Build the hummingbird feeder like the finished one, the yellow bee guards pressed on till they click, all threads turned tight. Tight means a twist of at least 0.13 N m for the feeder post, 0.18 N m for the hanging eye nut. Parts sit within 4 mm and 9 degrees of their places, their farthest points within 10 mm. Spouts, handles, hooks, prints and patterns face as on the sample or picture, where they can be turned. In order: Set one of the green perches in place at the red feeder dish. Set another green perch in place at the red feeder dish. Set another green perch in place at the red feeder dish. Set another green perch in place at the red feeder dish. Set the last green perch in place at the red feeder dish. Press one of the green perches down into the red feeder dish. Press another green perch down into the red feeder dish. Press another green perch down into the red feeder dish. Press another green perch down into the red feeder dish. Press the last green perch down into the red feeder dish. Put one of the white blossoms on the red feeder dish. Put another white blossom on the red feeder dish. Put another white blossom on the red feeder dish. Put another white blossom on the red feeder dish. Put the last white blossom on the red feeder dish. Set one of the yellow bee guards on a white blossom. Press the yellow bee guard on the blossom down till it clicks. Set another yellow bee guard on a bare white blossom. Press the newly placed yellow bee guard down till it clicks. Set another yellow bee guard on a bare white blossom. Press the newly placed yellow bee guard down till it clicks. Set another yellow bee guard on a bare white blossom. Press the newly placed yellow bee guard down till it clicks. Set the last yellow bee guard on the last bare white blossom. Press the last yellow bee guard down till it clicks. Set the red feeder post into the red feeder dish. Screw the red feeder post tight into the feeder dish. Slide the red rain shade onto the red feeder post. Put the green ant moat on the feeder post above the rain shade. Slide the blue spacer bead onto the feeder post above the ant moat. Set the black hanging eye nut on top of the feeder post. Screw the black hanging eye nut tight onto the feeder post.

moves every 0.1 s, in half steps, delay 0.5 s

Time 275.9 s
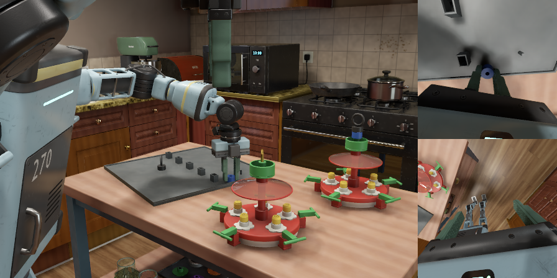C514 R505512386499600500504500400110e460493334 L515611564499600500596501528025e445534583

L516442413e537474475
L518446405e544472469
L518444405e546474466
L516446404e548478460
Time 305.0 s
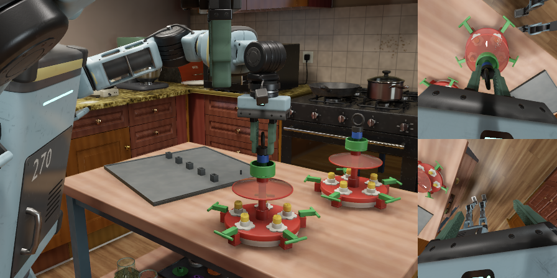C514 R505512386499600500504500400110e459493334 L531565484498600499413499548026e478506538

L500504500496608498500
L500504500496608498500e501514507
L500504500496608498500
L500504500496608498500
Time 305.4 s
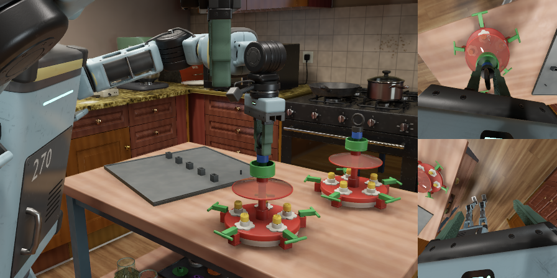C514 R505512386500600500504500400110e459492334 L531565484498600500474500597026e478509539

L500504500496608498500e499510506
L500504500496608498500
L500504500496608498500
L500504500498608499500e500512504
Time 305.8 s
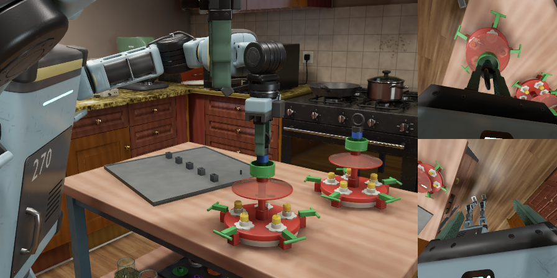C514 R505512386499600500504500400110e459493334 L531565484498600500552501585026e479511539

L500504500498610499500
L500504500498610499500
L500504500496608498500e500508504
L500504500496608498500
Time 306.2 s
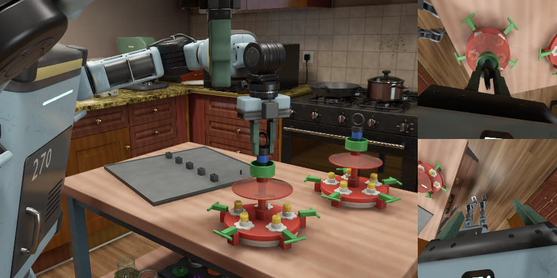C514 R505512386500600500504500400110e459492334 L531565484499600500598501522026e479513540

L500504500496608498500
L502504501497608497500e500508504
L500504500496608498500
L500504500496608498500
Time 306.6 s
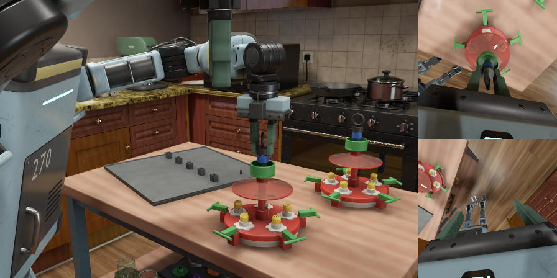C514 R505512386499600500504500400110e459492334 L530565483499600500583501445026e480516540

L501504498496602498500e500506504
L501502498496592498500
L500502500496566498500
L500502500496532498500
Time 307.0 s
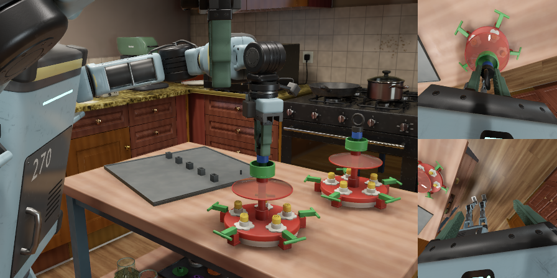C514 R505512386499600500504500400110e459492334 L530565484498600500518500402026e480517540

hold
hold
L501502498496500500520
hold
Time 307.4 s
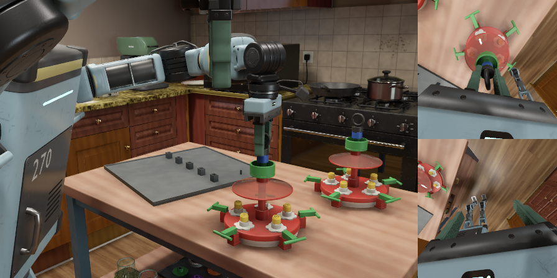C514 R505512386499600500504500400110e460493334 L530565484498600501446500416026e480518539

L500500500498498499500
L500498500
L500498500500494500500
L500500500500468500500
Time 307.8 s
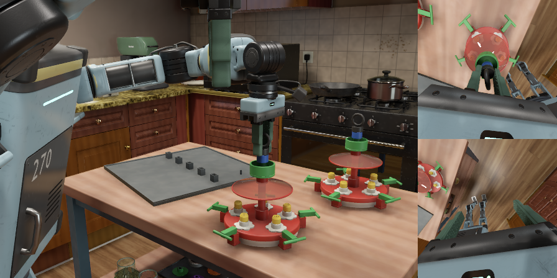C514 R505512386500600500504500400110e459493334 L530565484499600500435499424026e480518540

L500500500499438502500e501494498
L500500500499414502500
L500500500502404501500
L500500500502400501500e498492499
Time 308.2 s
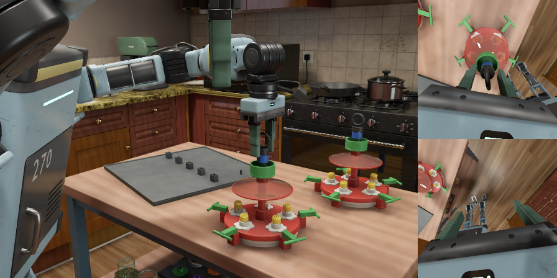C514 R505512386499600500504500400110e460493334 L530566484499600499435499424046e480519540

L501500498499396502500
L503500499499396502500e498490499
L499504502501398503500
L500500500501398503500
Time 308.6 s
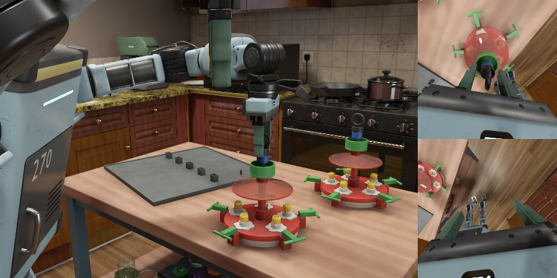C514 R505512386500600500504500400110e459493334 L530565484499600499470498405046e480518540

L500498500501396503500e498490499
L500500500502396501500
L500500500502398501500
L500500500499398502500e498490499
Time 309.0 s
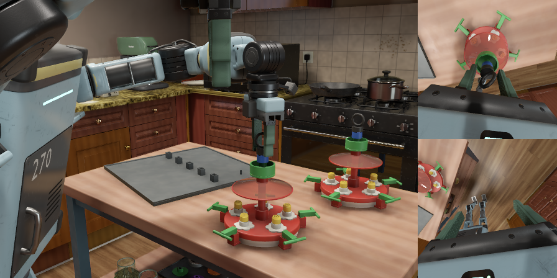C514 R505512386499600500504500400110e459492334 L531566483499600499544499410046e479517540

L500500500499398502500
L500500500501398503500
L500502500501396503500e499490497
L500500500501396503500
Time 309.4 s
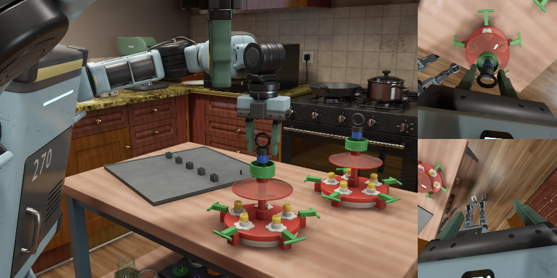C514 R505512386499600500504500400110e460493334 L531565484499600499594501466046e479515540

L500498500500398500500
L499500502500398500500e498488499
L499500502501398503500
L500500500501408503500
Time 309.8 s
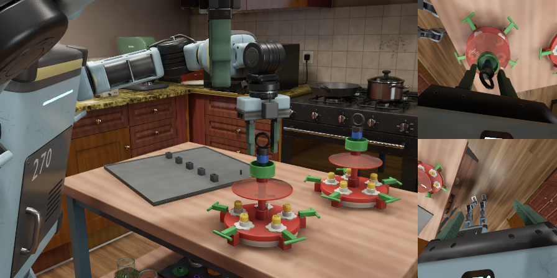C514 R505512386499600500504500400110e459492334 L531565483499600499592502540046e479513540

L500502500499422502500
L500500500500454500500
L500498500500484500500
hold
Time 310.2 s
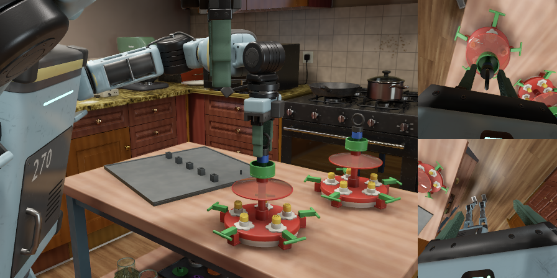C514 R505512386500600500504500400110e459493334 L531566484499600499539501592046e478511540

L500500500500500500460
L500502500500500500460
L500500500500500500463
hold
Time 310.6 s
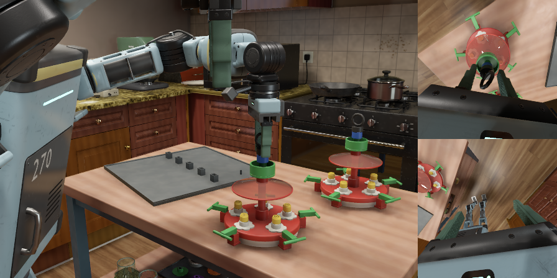C514 R505512386499600500504500400110e459493334 L531566484499600499485501599046e478510539

hold
hold
L500502500500506500500e498494499
L500502500500532500500e501500498
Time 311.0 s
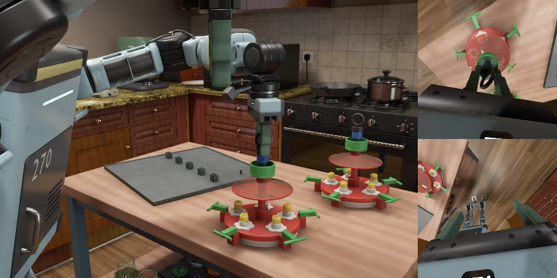C514 R505512386499600500504500400110e459492334 L531565483499600499484501599028e478510539

L499504502498562499500
L499504502498584499500e499508506
L500506500499596497500
L500506500499600497500
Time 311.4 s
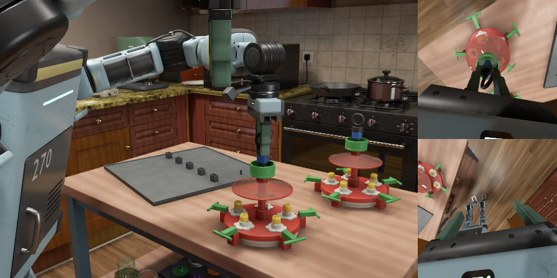C514 R505512386499600500504500400110e459492334 L531565483498600499484500599026e478510539

L502506501499602497500
L500508500498602499500e500510504
L500508500498602499500e500508504
L500510500498602499500e500512504
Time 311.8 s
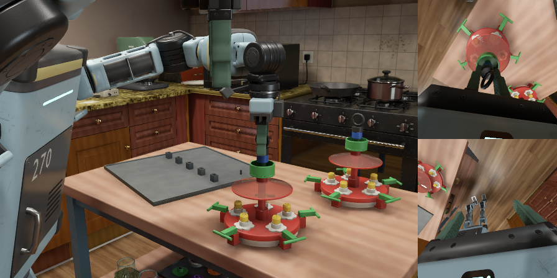C514 R505512386499600500504500400110e459492334 L530565483498600499532501595026e478510539

L500510500496602498500e501514507
L500510500496602498500e499512508
L500512500498602499500
L500512500498602499500
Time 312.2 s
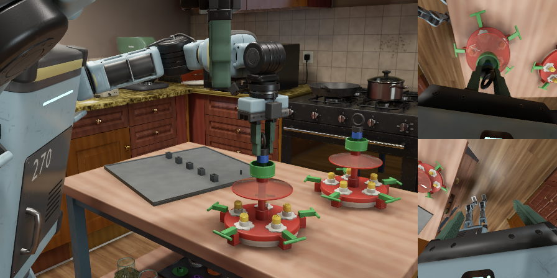C514 R505512386499600500504500400110e459493334 L530565483499600500588501548026e479513539

L500512500499602497500
L500512500499602497500e500510504
L502512501498600499500e500506504
L500510500499592497500e500508504
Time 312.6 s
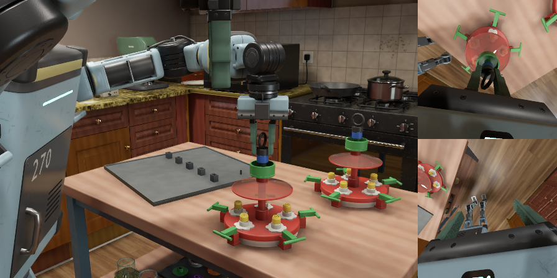C514 R505512386499600500504500400110e460493334 L530566483499600499597501475026e479514540

L500510500497578497500e499512506
L502512501496548498500
hold
hold
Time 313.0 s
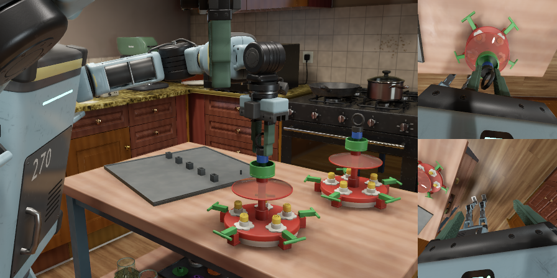C514 R505512386499600500504500400110e459492334 L530566483498600500554501416026e480516540

hold
L500512500498540499500
L500512500498578499500
L500512500496594498500e503510503
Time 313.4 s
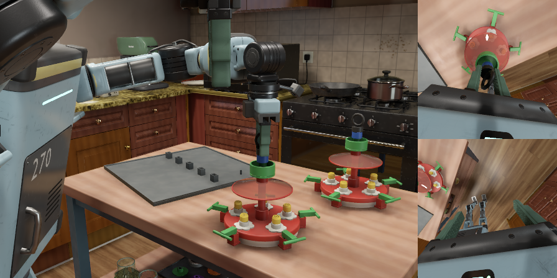C514 R505512386500600500504500400110e459492334 L531566483498600500511500401026e480517540

L500512500496590498500e499506506
L500512500498560499500
hold
L503512499498506499500
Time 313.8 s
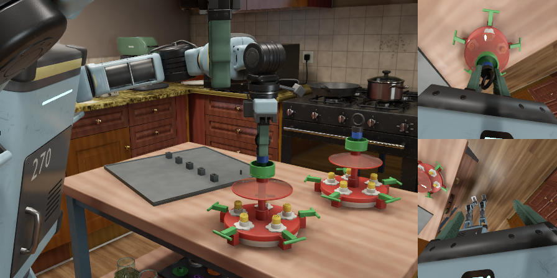C514 R505512386499600500504500400110e459492334 L530566483498600500492500400026e480517540

hold
hold
L501508498
L501504498498504499520
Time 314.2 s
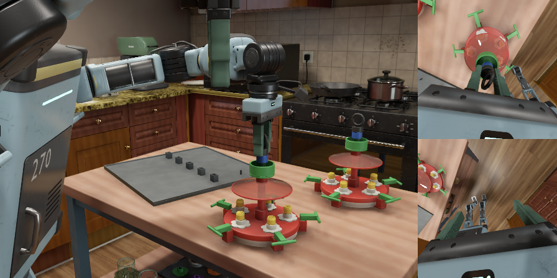C514 R505512386500600500504500400110e459492334 L530566484498600500445499416026e480518540

L503502499
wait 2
L498498499
L498486499
L500466500
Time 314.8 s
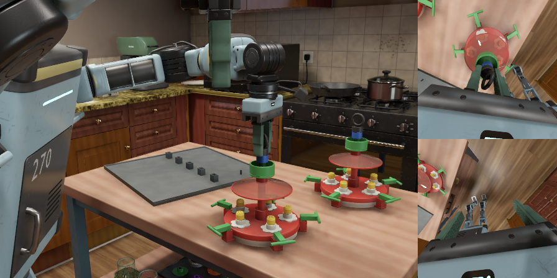C514 R505512386499600500504500400110e459493334 L530566484498600499445499417035e480518540

L500440500
L498422505
L493420525
L489432550502500501524e479462528
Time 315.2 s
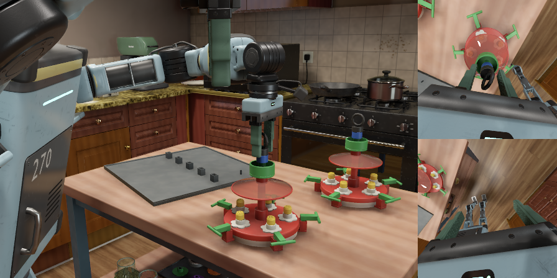C514 R505512386500600500504500400110e459492334 L530565483499600499444498417046e480518540

L481460577
L477486592503500499500
L480500581
L487504553
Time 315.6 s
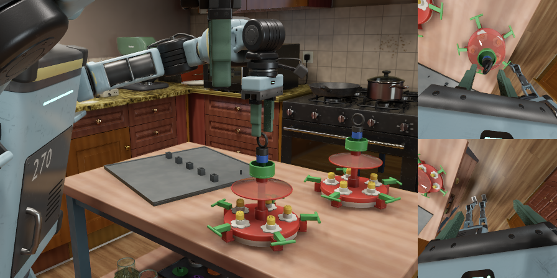C514 R505512386500600500504500400110e459492334 L530551484499600499444498417046e479513539

L495504526
hold
hold
hold
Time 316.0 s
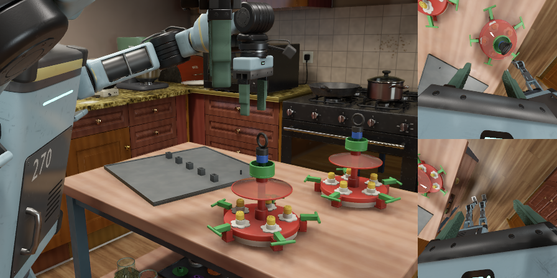C514 R505512386499600500504500400110e459492334 L526544501500600500444500417070e473509550

hold
hold
hold
hold
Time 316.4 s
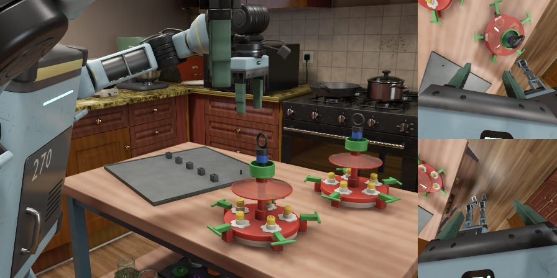C514 R505512386499600500504500400110e459492334 L525545506499600500444500417070e470510556

hold
hold
hold
hold
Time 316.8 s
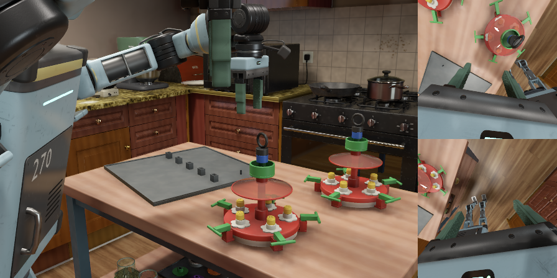C514 R505512386500600500504500400110e459492334 L525545506499600500444500417070e470510555

hold
hold
hold
hold
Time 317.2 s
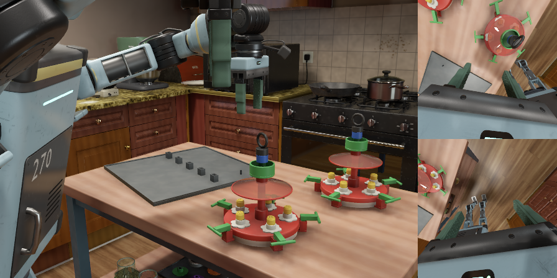C514 R505512386500600500504500400110e459492334 L525545506499600500444500417070e470510555

done
